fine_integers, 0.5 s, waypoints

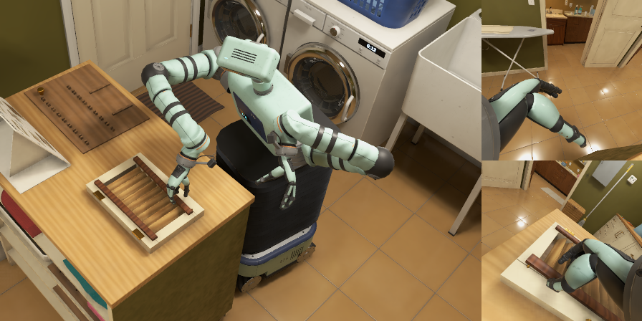R 526 154 60, -4 20 -98, 99 15 -1, 21, tips 13 16 105, 13 62 105, 5 36 62. L 370 398 255, 72 2 -69, 26 -93 25, 81, tips 13 10 103, 18 -89 104, 3 -89 105. Base. Camera 1101 1128 1505, -43 -52 -74, -83 55 10
52581,15403,6009,-19359,-22600,-1941,2099,1284,1571,10452,1310,6237,10541,529,3625,6220,37015,39849,25515,27263,5210,11718,8060,1269,1027,10333,1784,-8898,10428,340,-8947,10526,0,0,0

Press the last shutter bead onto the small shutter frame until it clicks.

52511,15510,4334,-19217,-22632,-2006,2120,1307,1600,10450,1288,6306,10581,528,3639,6151,37039,39852,25492,27260,5212,11714,8060,1269,1025,10334,1784,-8896,10429,340,-8945,10527,6,-8,-4
